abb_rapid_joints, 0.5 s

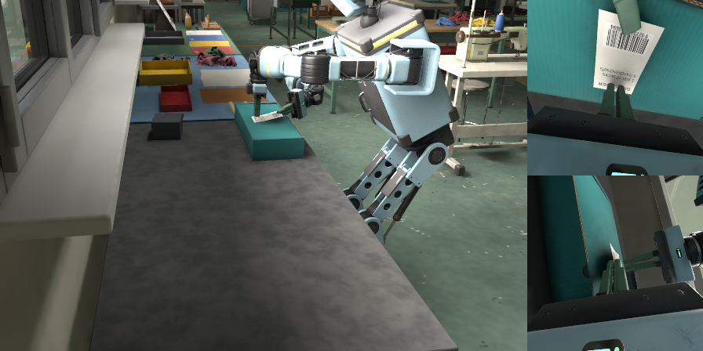R joints 102 31 -115 132 -26 -73 19, 451 1 103, 81 55 -19, 23 -1 97, 0. L joints 120 10 -94 79 90 -85 -112, 548 6 107, 5 0 -100, 1 100 0, 6. Torso joints 394. Base. Camera 893 1990 710, -17 -90 -40, -98 18 2
T_ROB_R: MoveAbsJ [102.4,31.0,-115.4,132.2,-25.7,-72.5,19.2], vmax, fine, tool0;
T_ROB_R: g_MoveTo 0.2;
T_ROB_L: MoveAbsJ [119.6,10.0,-94.4,79.0,89.9,-85.5,-111.7], vmax, fine, tool0;
T_ROB_L: g_MoveTo 5.7;
Set_torso [394.3];
Set_base [0.0,0.0,0.0];

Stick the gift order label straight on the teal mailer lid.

T_ROB_R: MoveAbsJ [102.2,31.0,-115.5,132.0,-25.9,-72.4,19.4], vmax, fine, tool0;
T_ROB_R: g_MoveTo 0.0;
T_ROB_L: MoveAbsJ [119.1,9.7,-95.7,78.3,90.4,-84.2,-112.1], vmax, fine, tool0;
T_ROB_L: g_MoveTo 7.8;
Set_torso [395.5];
Set_base [0.0,0.2,0.0];
